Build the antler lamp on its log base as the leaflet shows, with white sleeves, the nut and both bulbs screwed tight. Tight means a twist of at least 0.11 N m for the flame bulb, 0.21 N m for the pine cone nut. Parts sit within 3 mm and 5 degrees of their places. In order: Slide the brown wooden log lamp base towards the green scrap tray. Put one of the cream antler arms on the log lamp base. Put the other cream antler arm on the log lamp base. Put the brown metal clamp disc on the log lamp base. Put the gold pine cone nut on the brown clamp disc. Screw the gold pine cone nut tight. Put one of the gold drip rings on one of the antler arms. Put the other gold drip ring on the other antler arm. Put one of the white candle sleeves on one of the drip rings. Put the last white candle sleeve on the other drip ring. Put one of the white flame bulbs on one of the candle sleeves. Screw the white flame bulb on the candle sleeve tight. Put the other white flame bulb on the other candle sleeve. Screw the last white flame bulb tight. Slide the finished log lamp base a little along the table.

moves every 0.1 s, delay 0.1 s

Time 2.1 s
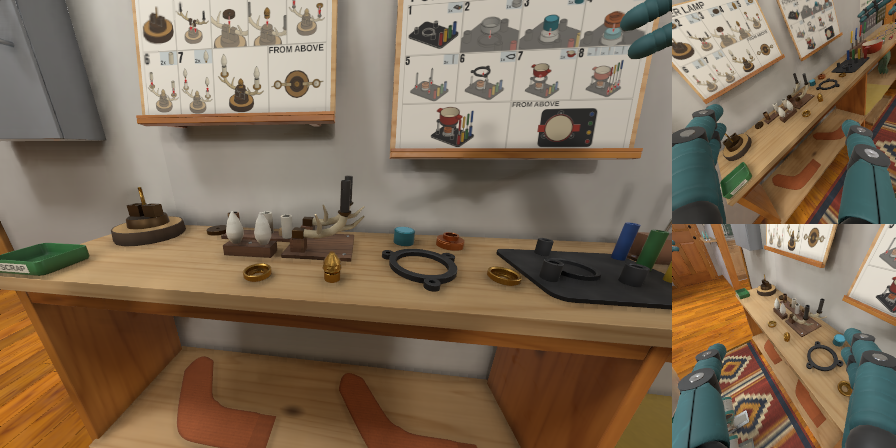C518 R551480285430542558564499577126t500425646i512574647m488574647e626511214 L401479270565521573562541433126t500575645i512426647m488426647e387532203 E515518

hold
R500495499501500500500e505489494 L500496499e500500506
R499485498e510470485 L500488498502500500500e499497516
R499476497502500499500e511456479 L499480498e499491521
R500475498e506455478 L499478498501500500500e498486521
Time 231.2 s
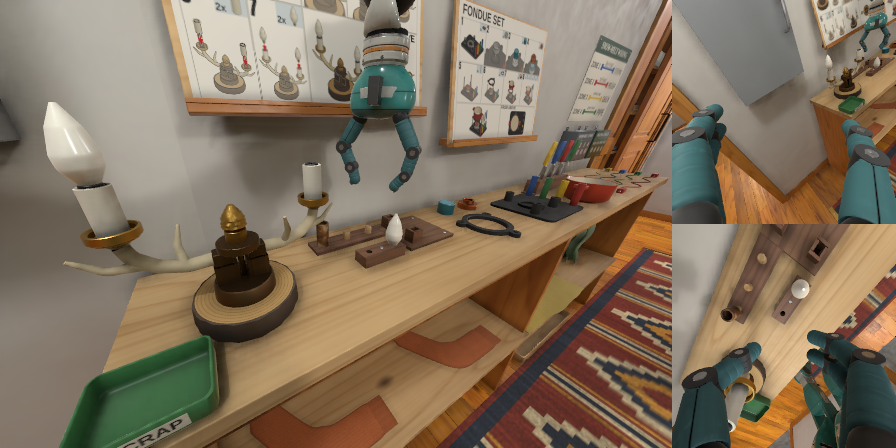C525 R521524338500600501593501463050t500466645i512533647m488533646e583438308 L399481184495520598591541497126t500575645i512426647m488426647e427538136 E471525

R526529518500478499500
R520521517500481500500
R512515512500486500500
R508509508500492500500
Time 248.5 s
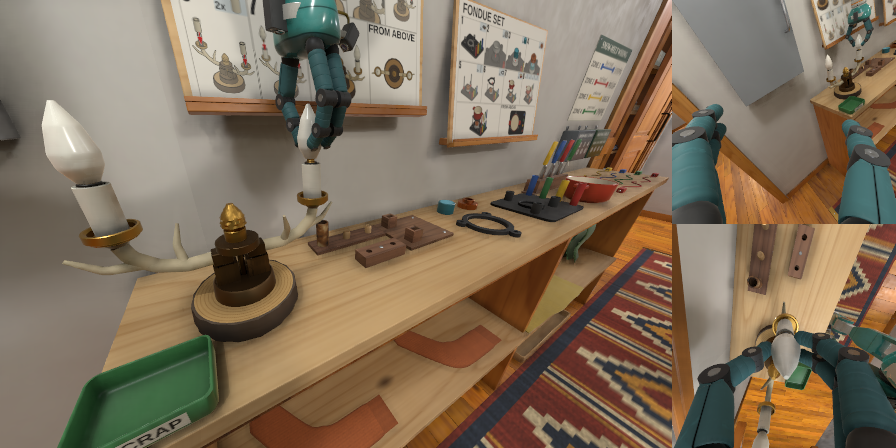C525 R494506328501600501564500423023t500480646i512519646m488520647e564430307 L399480184495520598591541497126t500575645i512426647m488426647e427537136 E471525

R499500499500552500500e495490494
R499501499500552500500
R499500499500553500500
R499501499500552500500
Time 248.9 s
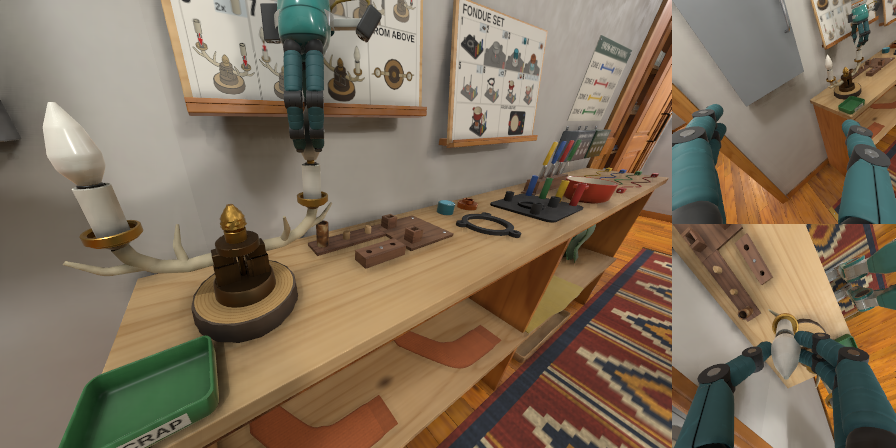C525 R495507328501600500480500402023t500480646i512519646m488520647e562426304 L399480184495520598591541497126t500575645i512426647m488426647e427538136 E471525

R499501499500552500500e493488492
R498500499500553501500
R498501499500552500500
R498501499500552500500
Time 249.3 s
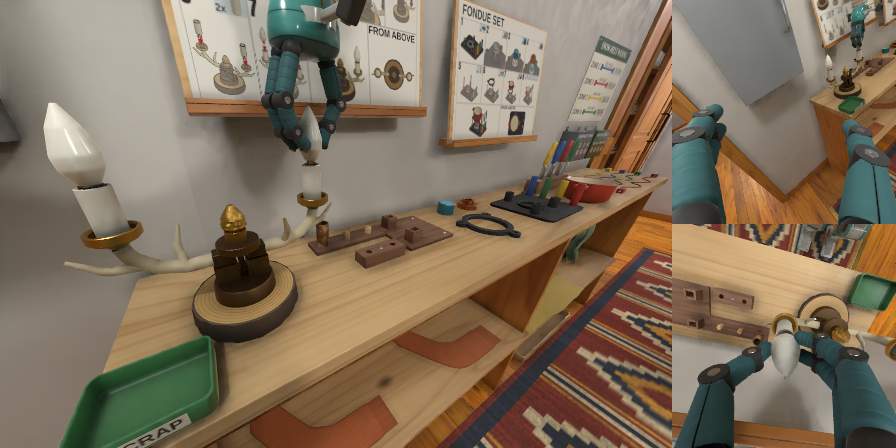C525 R495507328501600500417501444023t500480646i512519646m488520647e559421301 L399481184495520598591541497126t500575645i512426647m488426647e427538136 E471525

R498501499500552500500
R498501499500549500500
R498501499500531500500
R499500500500511500500
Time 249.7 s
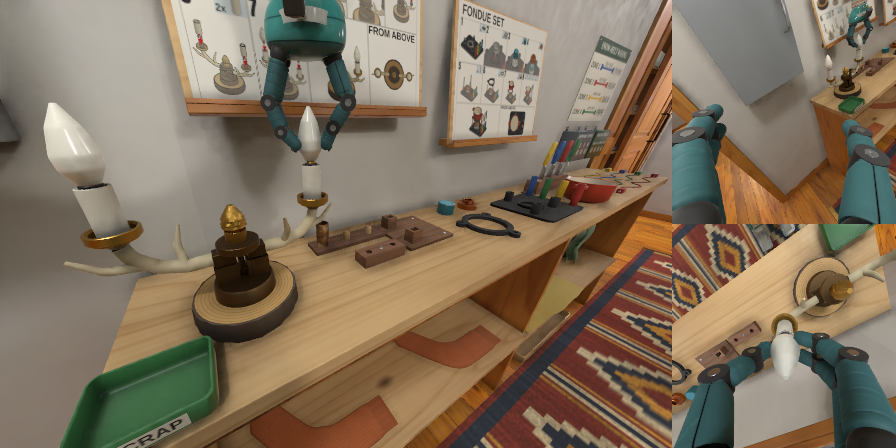C525 R495507327501600500400501503023t500479646i512519646m488520647e556418298 L399481184495520598591541497126t500575645i512426647m488426647e427538136 E471525

hold
hold
Rt500507498i500496499m500495499
R499501500500498501500t500501500i500499500m500499500
R499501500500495501500t500499500i500502500m500502500
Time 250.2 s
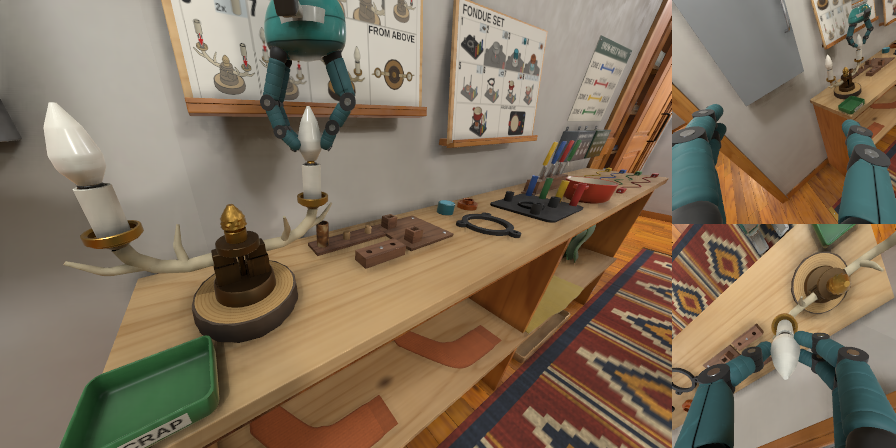C525 R495507327501600500400501507024t500479646i512519647m488520647e556417298 L399481184495520598591541497126t500575645i512426647m488426647e427538136 E471525

R499501500500491500500t500498500i500503500m500503500
R499500500500487500500t500497500i500504500m500504500
R498499500500481500500t500495500i500506500m500505500
R499499501500466500500t500496499
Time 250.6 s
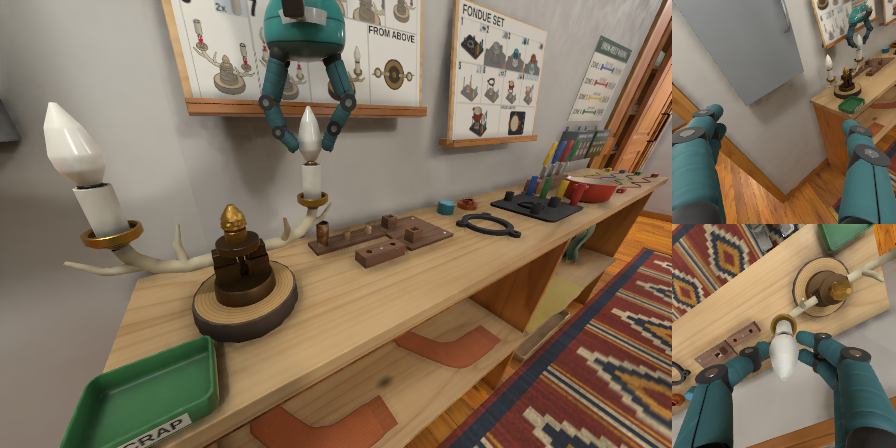C525 R495507327500600500400500495029t500476646i512522647m488523647e557418299 L399481184495520598591541497126t500575645i512426647m488426647e427538136 E471525

R500500501500453500500t500497499e506509507
R500500501500447500500t500499499
R500500500500445500500t500501500
R500500501500444500500t500501500
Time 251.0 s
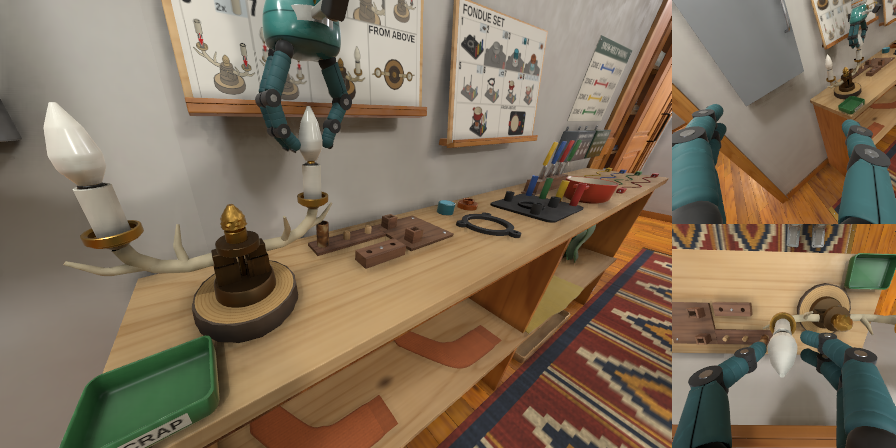C525 R494507328500600500422500437038t500472645i512526647m488526647e559422301 L399481184495520598591541497126t500575645i512426647m488426647e427538136 E471525

R500500501501445500500
R500500500501445500500e504508505
R499500500500444500500
R499500500500445500500
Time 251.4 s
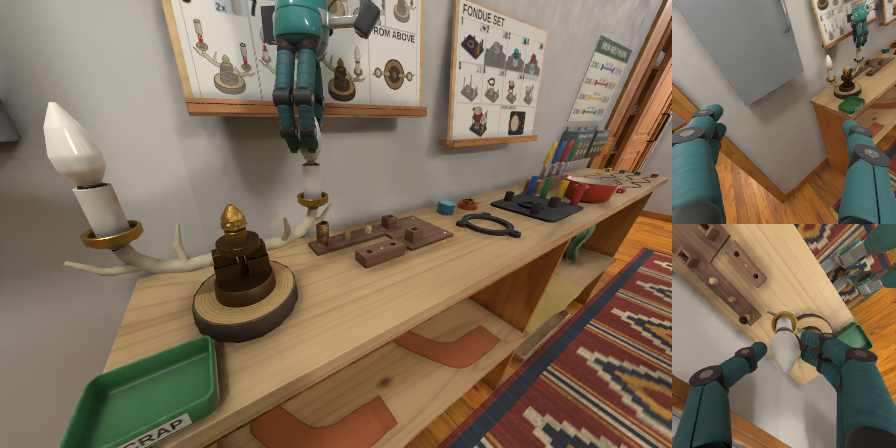C525 R494507328500600500494501400037t500472645i512526647m488526647e562426305 L399481184495520598591541497126t500575645i512426647m488426647e427538136 E471525

R500501500500445500500
R500500500500445500500e503508505
R500500499500445500500
R500500499500444500500
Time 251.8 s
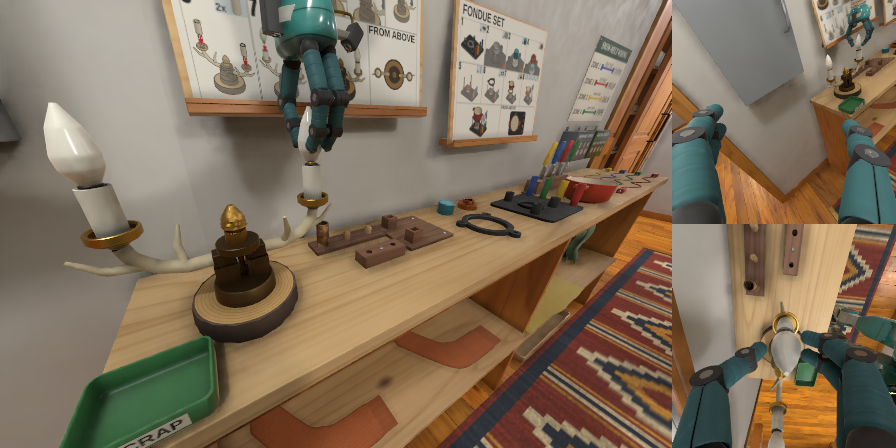C525 R494507328500600500569500428037t500472645i512526647m488527647e564430307 L399480184495520598591541497126t500575645i512426647m488426647e427538136 E471525

R500499500500444500500
R500501500500445500500e501507503
R500501499500445500500
R499499499500445500500
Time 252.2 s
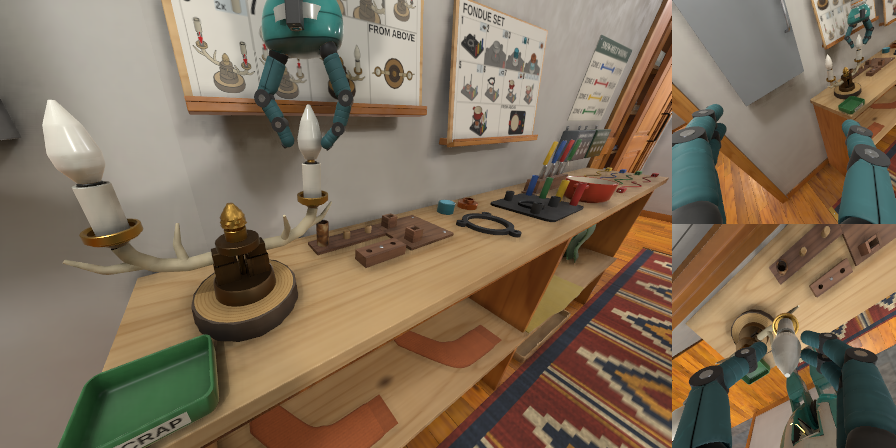C525 R494506328500600500600500502037t500472645i512526647m488527647e565434309 L399480184495520598591541497126t500575645i512426647m488426647e427537136 E471525

R500501499500445500500
R501500500500444500500e503505502
R501500500500445500500
R500500500500445500500
